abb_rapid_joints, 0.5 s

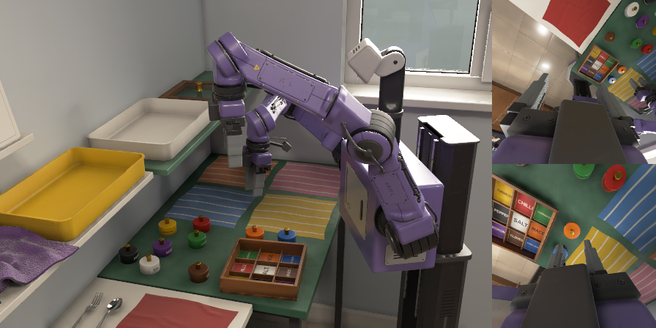R joints 126 55 81 125 -32 -110 85, 390 -155 950, 12 4 -99, 34 -94 0, 39. L joints 160 9 27 49 49 -156 82, 474 215 1231, 0 0 -100, 0 -100 0, 94. Torso joints 590. Base. Camera 557 1340 1709, -9 -91 -41, -99 11 -3
T_ROB_R: MoveAbsJ [126.1,55.1,80.8,125.4,-31.8,-109.9,85.5], vmax, fine, tool0;
T_ROB_R: g_MoveTo 38.8;
T_ROB_L: MoveAbsJ [160.3,9.1,26.7,48.7,48.8,-156.4,82.0], vmax, fine, tool0;
T_ROB_L: g_MoveTo 94.0;
Set_torso [590.3];
Set_base [0.0,0.0,0.0];

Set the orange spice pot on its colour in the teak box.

T_ROB_R: MoveAbsJ [117.3,57.6,78.2,131.8,-48.3,-99.1,78.3], vmax, fine, tool0;
T_ROB_R: g_MoveTo 35.8;
Set_base [0.2,0.0,0.0];
